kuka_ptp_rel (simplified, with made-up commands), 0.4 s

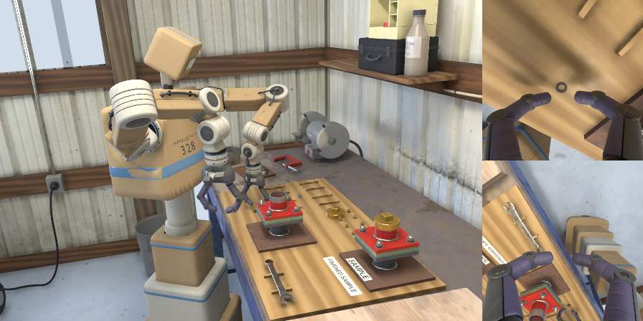R joints 136 47 -121 131 -74 25 -10, 301 -304 242, 0 1 -100, -100 0 0, 24, tips 0 -21 130, 0 20 130. L joints 94 16 -121 127 -63 -16 -4, 249 173 38, 0 0 -100, 94 -34 0, 31, tips 0 24 130, 0 -23 131. Torso joints 582. Base. Camera 713 -1279 740, -32 89 -32, 95 31 -7

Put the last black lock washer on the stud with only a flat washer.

R: GRIP(24.5)
L: PTP_REL {A1 -3.59, A2 -0.26, A3 -1.63, A4 -2.95, A5 1.32, A6 -2.91, A7 -2.91}
L: GRIP(30.3)
